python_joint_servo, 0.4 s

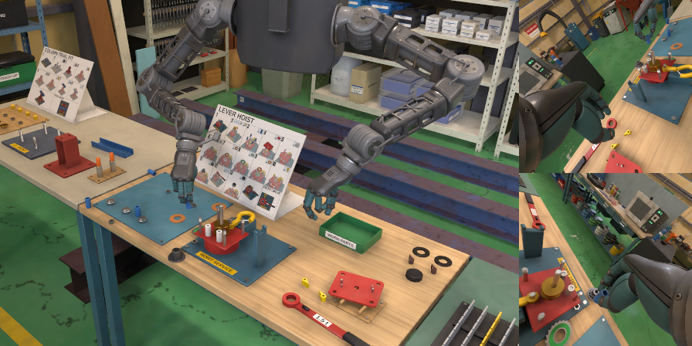R joints 16 41 -49 114 13 -64 45, 462 -138 159, 0 0 -100, 98 22 0, 8, tips 14 35 124, 25 57 126, 6 58 125, -10 43 56. L joints 46 71 -72 111 74 -37 -8, 473 265 215, -1 0 -100, -70 72 1, 26, tips 15 -26 124, 23 -67 125, 6 -67 125, -10 -40 66. Torso joints 603. Base. Camera 1636 538 947, -83 -32 -46, -37 93 2
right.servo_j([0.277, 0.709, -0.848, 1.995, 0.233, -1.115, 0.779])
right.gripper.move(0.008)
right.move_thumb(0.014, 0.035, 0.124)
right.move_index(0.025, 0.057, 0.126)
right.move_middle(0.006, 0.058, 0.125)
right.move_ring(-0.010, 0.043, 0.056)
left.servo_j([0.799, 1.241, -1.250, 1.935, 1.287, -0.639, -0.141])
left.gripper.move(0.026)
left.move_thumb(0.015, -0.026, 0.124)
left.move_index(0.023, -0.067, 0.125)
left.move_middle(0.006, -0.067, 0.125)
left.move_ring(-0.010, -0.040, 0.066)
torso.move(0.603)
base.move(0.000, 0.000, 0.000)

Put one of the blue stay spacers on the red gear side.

right.servo_j([0.388, 0.448, -0.941, 1.859, 0.124, -1.242, 0.809])
right.gripper.move(0.000)
right.move_thumb(0.019, 0.051, 0.119)
right.move_index(0.022, 0.048, 0.122)
right.move_middle(0.006, 0.052, 0.122)
left.servo_j([0.800, 1.239, -1.250, 1.932, 1.289, -0.639, -0.143])
